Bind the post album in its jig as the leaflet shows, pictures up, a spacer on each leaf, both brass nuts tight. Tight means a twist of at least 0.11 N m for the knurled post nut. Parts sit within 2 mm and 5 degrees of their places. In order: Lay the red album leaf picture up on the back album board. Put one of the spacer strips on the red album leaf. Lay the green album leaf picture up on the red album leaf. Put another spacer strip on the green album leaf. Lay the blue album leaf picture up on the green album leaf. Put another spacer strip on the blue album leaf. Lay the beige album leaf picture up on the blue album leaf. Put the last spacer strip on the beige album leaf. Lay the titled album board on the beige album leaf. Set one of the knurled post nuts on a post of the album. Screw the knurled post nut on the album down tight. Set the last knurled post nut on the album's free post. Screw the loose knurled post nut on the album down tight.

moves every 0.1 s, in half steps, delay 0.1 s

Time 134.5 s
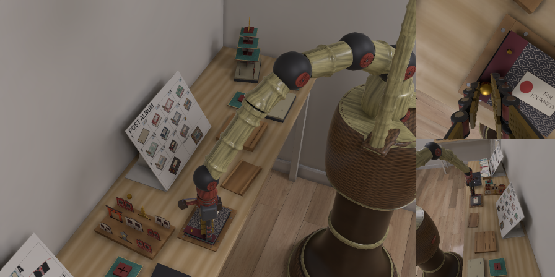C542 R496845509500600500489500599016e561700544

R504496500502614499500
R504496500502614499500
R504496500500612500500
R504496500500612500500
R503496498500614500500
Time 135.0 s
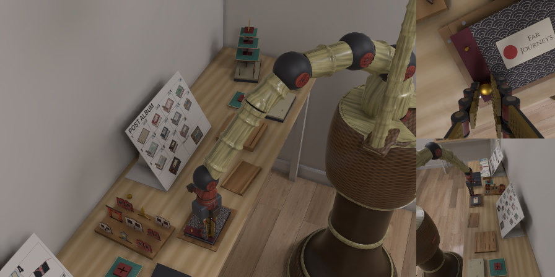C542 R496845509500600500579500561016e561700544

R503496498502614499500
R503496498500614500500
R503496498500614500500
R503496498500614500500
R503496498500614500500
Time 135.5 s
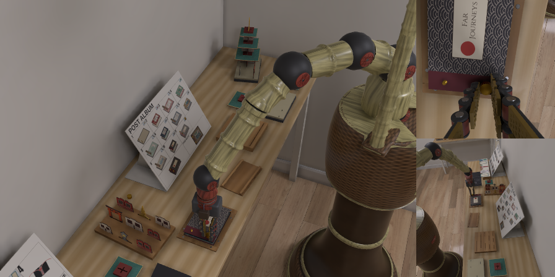C542 R496845509500600500593500464016e561700544

R503496498500612500500
R503496498500612500500
R502496499500614500500
R502496499499614503500
R502496499501614502500
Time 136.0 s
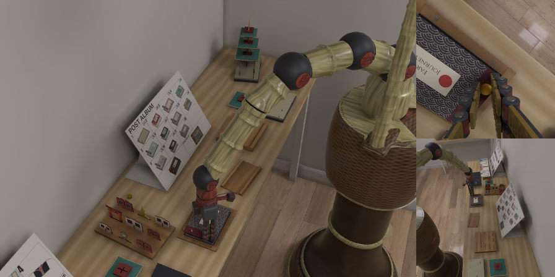C542 R496846509501600500518500402016e561700544

R501496497500614500500
R501496497500614500500
R502496499499612503500
R502496499499612503500
R502496499501614502500
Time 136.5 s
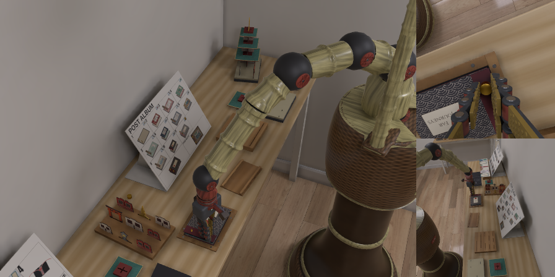C542 R496846509500600500425501433016e561700544

R502496499501614502500
R502496499501614502500
R502496499501614502510
R502496499501614502500
R502496499501606502500
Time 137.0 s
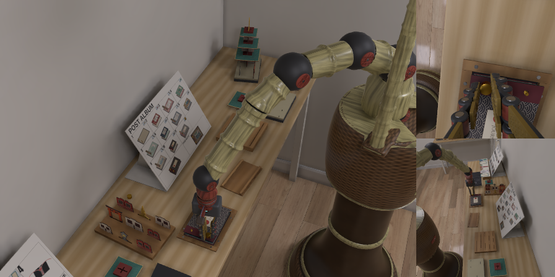C542 R496846509501600500404500530016e561701544

R503496501499568503500
Re484504493
R504496502500504500500
hold
hold
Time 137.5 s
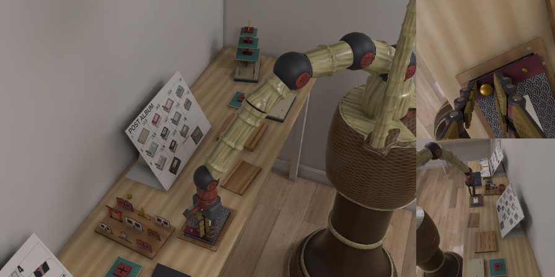C542 R496846509500600500431500572026e561700544

hold
R503494501500454500500
R503494501500408500500
R503496501498388501500
R503496501498388501500
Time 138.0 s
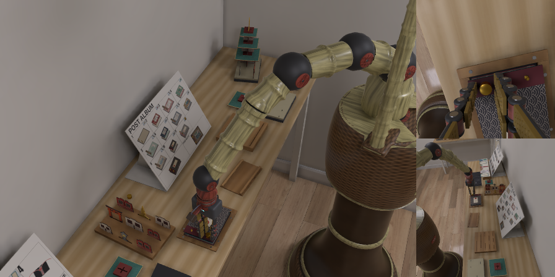C542 R496846509500600500412500547026e561700544

R503496501500386500500
R503496501500386500500
R503496501500386500500
R503496501499386498500
R503496501499386498500
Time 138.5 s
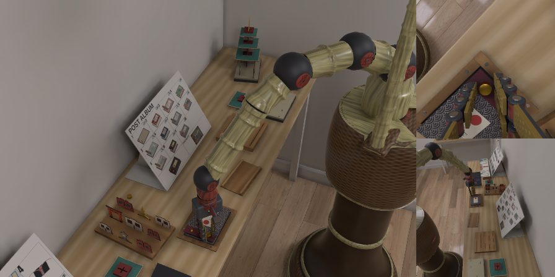C542 R496846509500600500419500441026e561700544

R504496502498388501500
R503496501498388501500
R504496500500386500500
R504498500500386500500
R503496501500386500500
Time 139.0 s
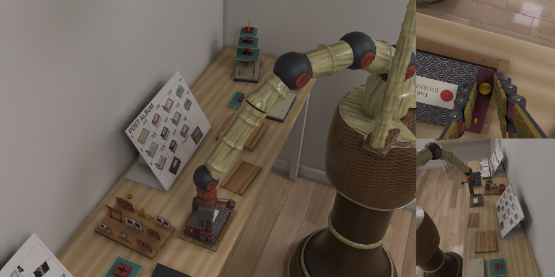C542 R496846509500600500498500400026e561700544

R503496501500388500500
R503496501500388500500
R505496502500386500500
R503496501500386500500
R503496501499386498500
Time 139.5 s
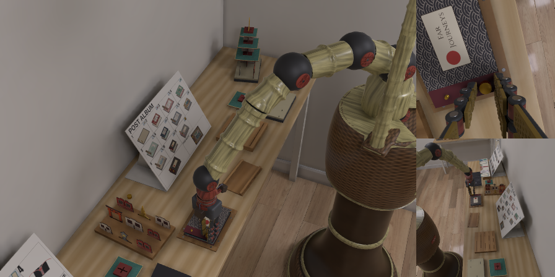C542 R496846509500600500585500447026e561700544

R503496501499388498500
R503496501498388501500
R503496501498386501500
R503494501498386501500
R503494501500386500500
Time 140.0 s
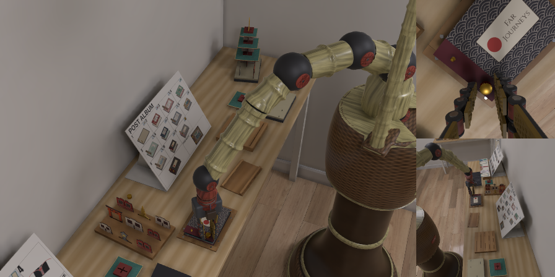C542 R496846509500600500590500545026e561701544

R503496501500386500500
R503496501500388500483
R502496499498388501500
R502496499498394501500
R504496500500432500500
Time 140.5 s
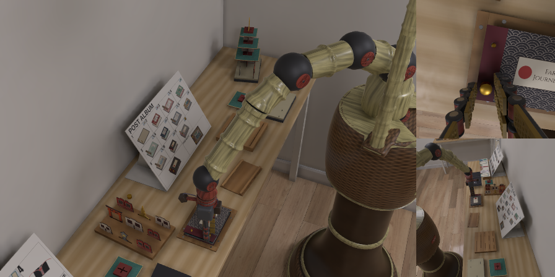C542 R496846509500600500509500600026e561701544

R503496501500474500500
R503496501
hold
hold
hold
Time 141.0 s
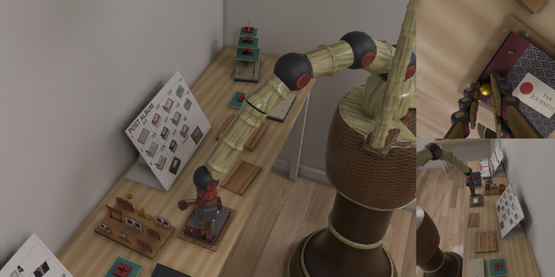C542 R496846509500600500478500598016e561701544

R503494501500546500500
R503496501500590500500
R503496501500612500500
R504494500500612500500
R504496500501614502500
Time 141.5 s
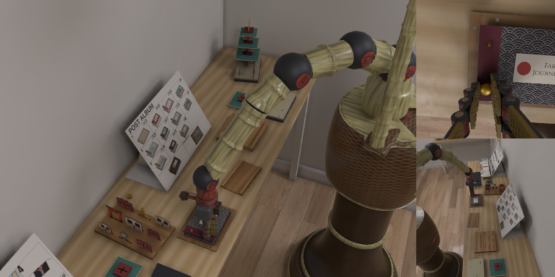C542 R496846509500600500539500592016e561701544

R504496500503614501500
R504496500500614500500
R503496498500612500500
R503496498500612500500
R503496498500614500500
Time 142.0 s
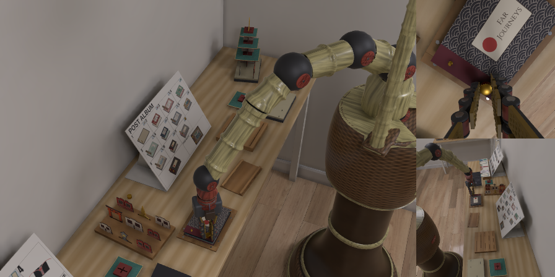C542 R496846509500600500599500515016e561701544

R503496498500614500500
R503496498500614500500
R503496498500614500500
R503496498500614500500
R503496498500612500500
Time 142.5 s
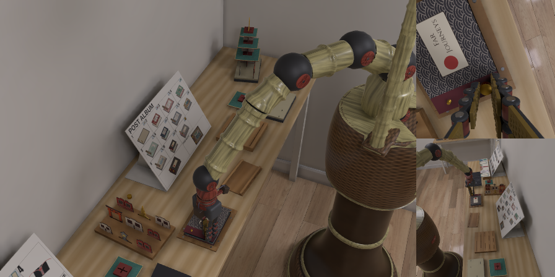C542 R496846509501600500564500423016e561701544

R502496499499612503500
R502496499501614502500
R502496499501614502500
R502496499500614500500
R502496499501614502500
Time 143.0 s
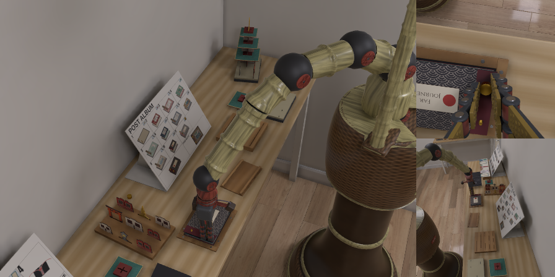C542 R496846509500600500467500405016e561701544

R502496499501614502500
R502496499501612502500
R502494499499612503500
R502496499499614503500
R502494499501614502500
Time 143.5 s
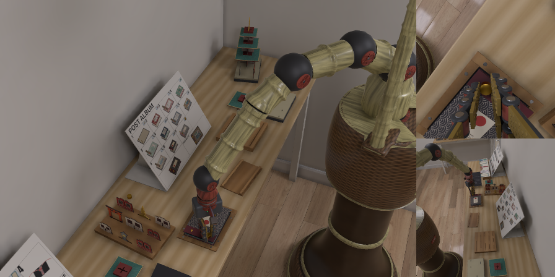C542 R496846509500600500402500478016e561701544

R502494499501614502510
R502494499501614502500
R502494499501606502500
R503494501500568500500
hold
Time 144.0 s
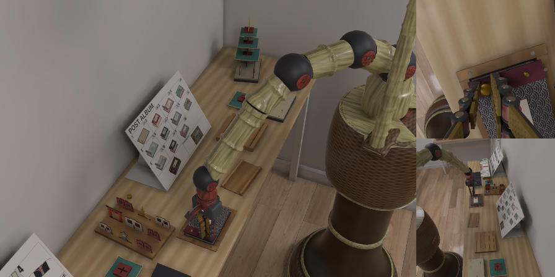C542 R496846509500600500430500571019e561701544

R503496501
R503498501501500502500
hold
hold
hold
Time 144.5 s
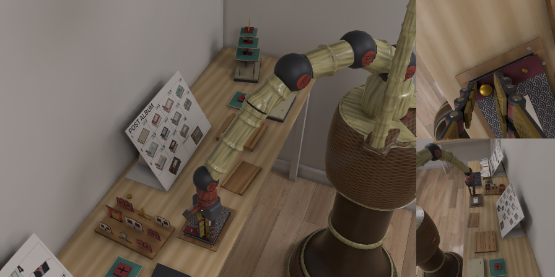C542 R496846509500600500431500572026e561701544

R504496502500454500500
R503496501500408500500
R503496501498388501500
R504496500497386499500
R504496502499386498500
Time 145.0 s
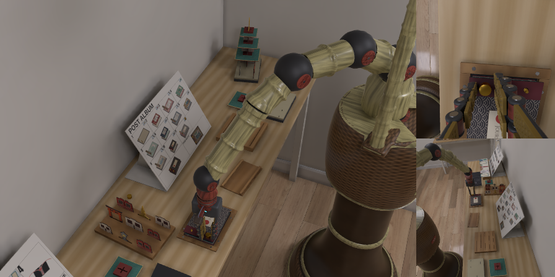C542 R496846509499600500402499519026e561701544

R504496502500386500500
R503496501500388500500
R504496500500388500500
R504496500500386500500
R503496501498386501500
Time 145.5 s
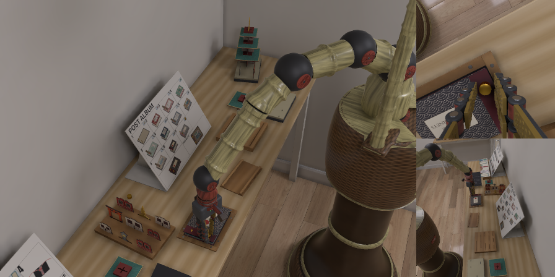C542 R496846509500600500433500426026e561701544

R503496501497386499500
R503496501499386498500
R503496501500386500500
R503496501500388500500
R503496501500388500500
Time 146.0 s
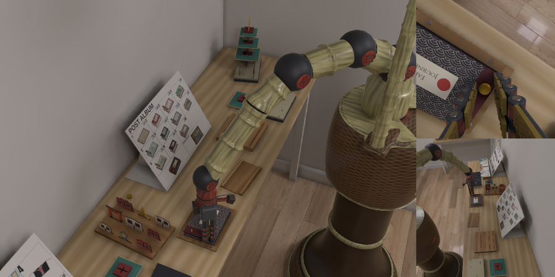C542 R496846509500600500529500404026e561701544

R503496501498386501500
R503496501498386501500
R503496501498386501500
R502494499500386500500
R503496501500386500500
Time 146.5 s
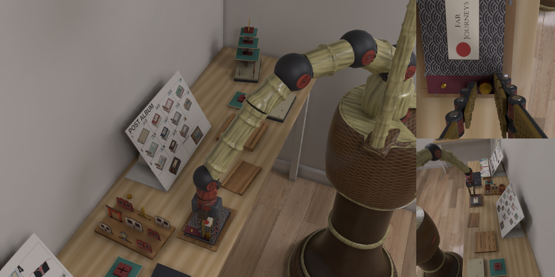C542 R496846509500600500597500475026e561701544

R503496501500388500500
R504496502498388501500
R503496501498386501500
R503496501500386500500
R503496501500386500500
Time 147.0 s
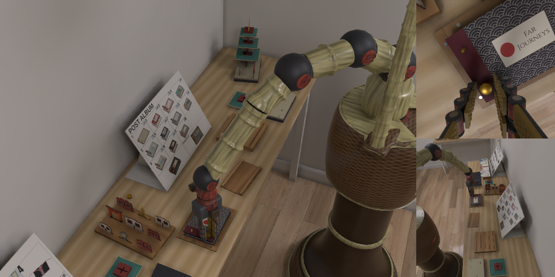C542 R496846509500600500571500570026e562701544

R504496500500386500483
R504496500498388501500
R503496501498394501500
R503494501500432500500
R503496501500474500500
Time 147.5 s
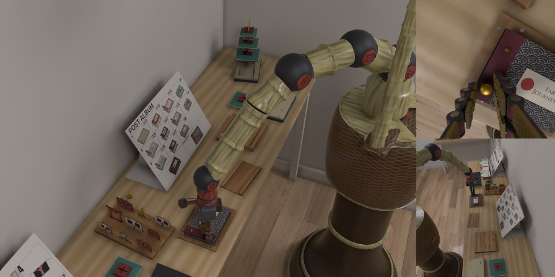C542 R496846509500600500482500598022e562701544

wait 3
R503496501
R503496501500500500500
hold
hold
R503496501500546500500
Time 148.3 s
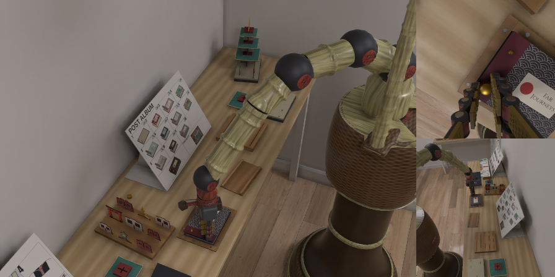C542 R496846509500600500478500597016e562701544

R503496501500592500500
R503496501500612500500
R503496501502612499500
R503496501502614499500
R504496500503614501500
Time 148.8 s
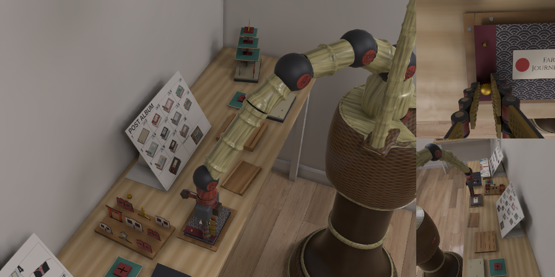C542 R496846509500600500548500588016e562701544

R504496500501614502500
R504496500500614500500
R504496500500614500500
R503496498500614500500
R503496498500614500500
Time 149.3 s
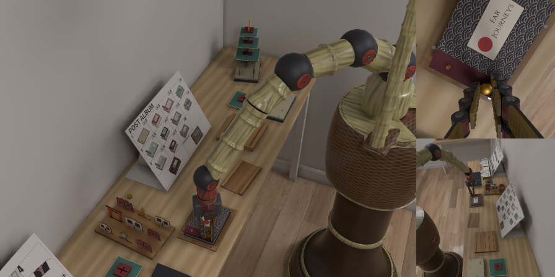C542 R496846509500600500600500494016e562701544

R503496498500612500500
R503496498500612500500
R503496498500614500500
R503496498500614500500
R503496498500614500500
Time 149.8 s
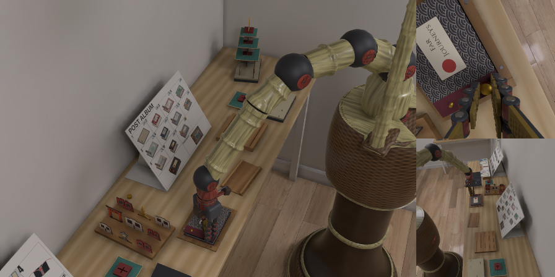C542 R496846509500600500556500417016e562702544

R502496499500614500500
R502496499498614501500
R502496499499614503500
R502496499501614502500
R501496497500614500500
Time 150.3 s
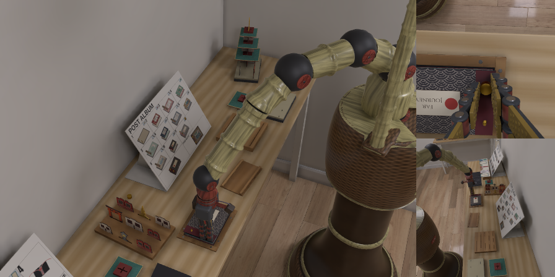C542 R496846509500600500458500409016e562702544

R502496499500614500500
R502496499501614502500
R502496499501614502500
R502496499501614502500
R502496499501614502510
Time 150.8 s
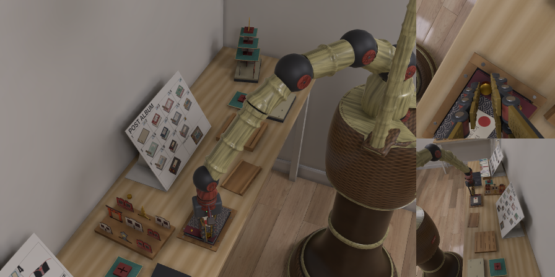C542 R496846509501600500401501489016e562702544

R502496499501612502500
R502496499501606502500
R503496501501568502500
R504496502501526502500
hold
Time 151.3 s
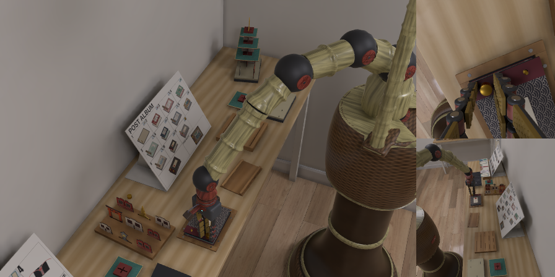C542 R496846509500600500430500571026e562702544

hold
hold
hold
R503496501500454500500
R503496501498410501500
R503496501497388499500
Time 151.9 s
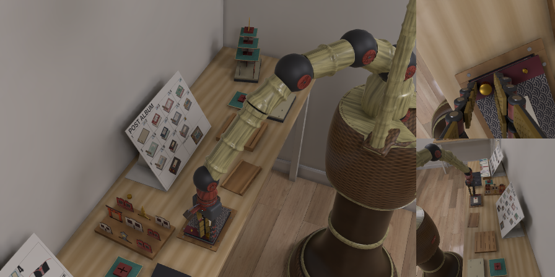C542 R496846509500600501423500564026e562702544

R503496501499386498500
R503496501500386500500
R504496500500386500500
R504496500500386500500
R503496501498388501500
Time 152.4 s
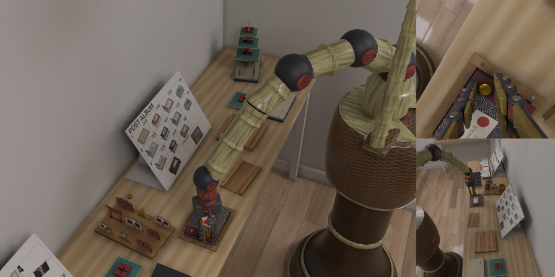C542 R496846509500600500405500468026e562702544

R503496501498388501500
R503496501500386500500
R503494501500386500500
R503496501499386498500
R503496501499386498500
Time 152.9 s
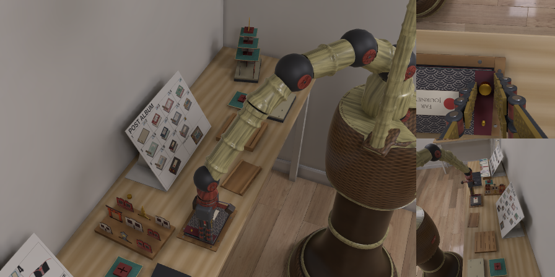C542 R496846509500600500478500402026e562702544

R503496501500386500500
R503496501498388501500
R503496501498388501500
R503496501500386500500
R503494501500386500500
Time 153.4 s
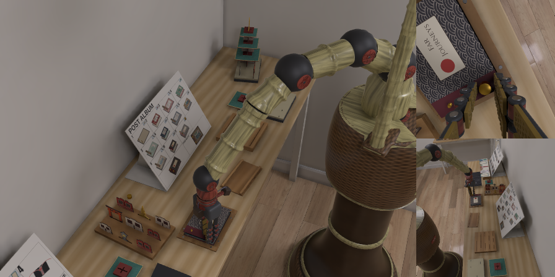C542 R496846509500600500572499430026e562702545

R502496499500386500500
R503496501498386501500
R503496501498386501500
R503496501500388500500
R503496501500388500500
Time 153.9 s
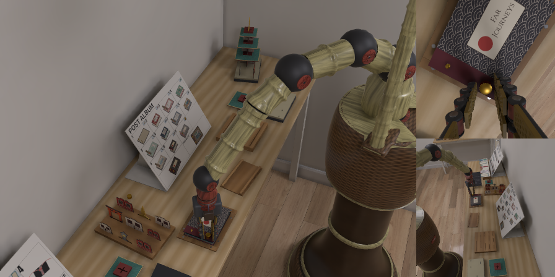C542 R496846509500600500597500526026e562702545

R503496501500386500500
R503496501498386501500
R504494500498386501474
R504496500500386500500
R503496501500394500500
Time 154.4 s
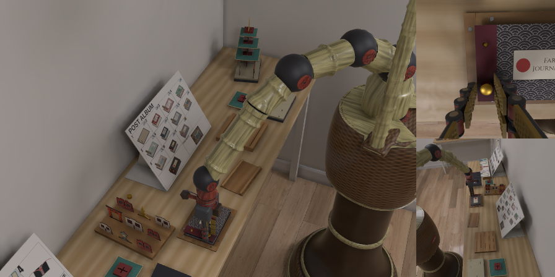C542 R496846509500600500528500596026e562702544

R503496501500432500500
hold
R503496501500496500500
hold
hold
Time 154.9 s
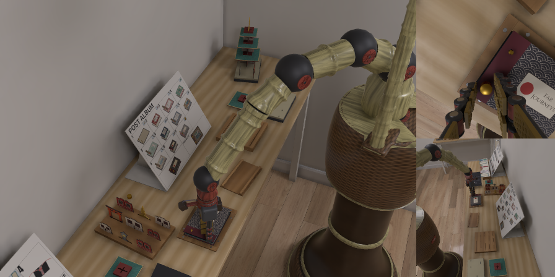C542 R496846509500600500478500598026e562702544

hold
Re490504494
hold
hold
hold
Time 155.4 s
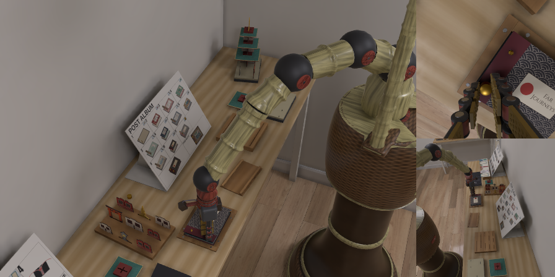C542 R496846509500600500478500598016e561702544

R503494501500546500500
R503494501500592500500
R503494501500612500500
R504494500501612502500
R504494500501614502500
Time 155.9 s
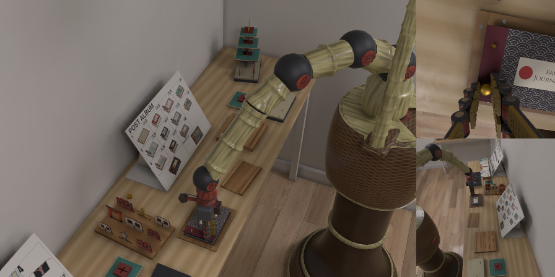C542 R496846509500600500529500596016e561702544

R504494500500614500500
R504494500499614498500
R503494498500614500500
R503494498502614499500
R503494498502612499500
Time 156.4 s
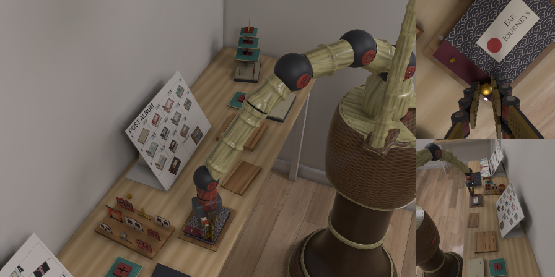C542 R496846509500600500597500524016e562701544

R503494498500612500500
R503494498498614501500
R503494498498614501500
R503494498500614500500
R503494498500614500500
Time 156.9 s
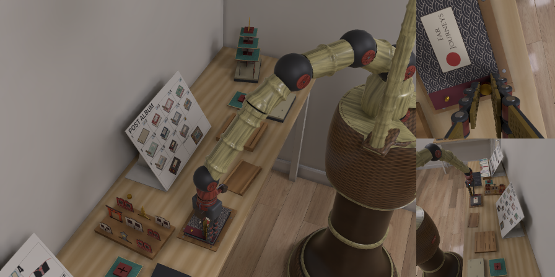C542 R496846509500600500571500430016e562701544

R503494498500614500500
R502494499500614500500
R502494499501614502500
R502494499501612502500
R502494499501612502500
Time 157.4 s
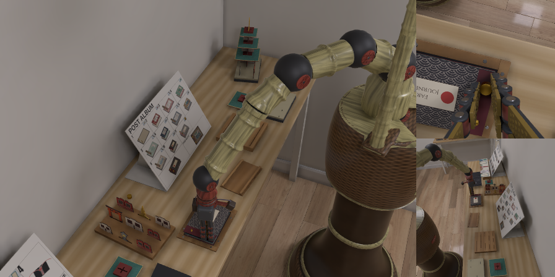C542 R496846509500600500477500403016e562702544

R502494499498614501500
R502494499501614502500
R502494499501614502500
R502494499501614502500
R502494499499614503500
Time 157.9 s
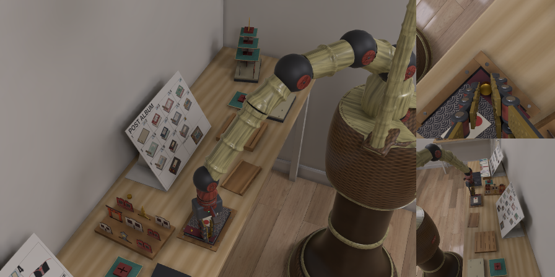C542 R496846509500600501405500469016e562702544

R503496501500490500500
hold
hold
hold
hold
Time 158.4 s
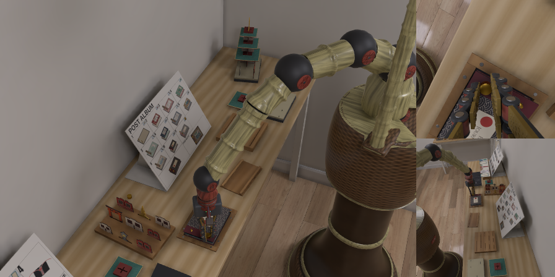C542 R496846509500600501401500485016e562702544

R503496501500516500500
R503496501500530500500
R503496501500538500500
R503496501500538500500
R503496501500492500500
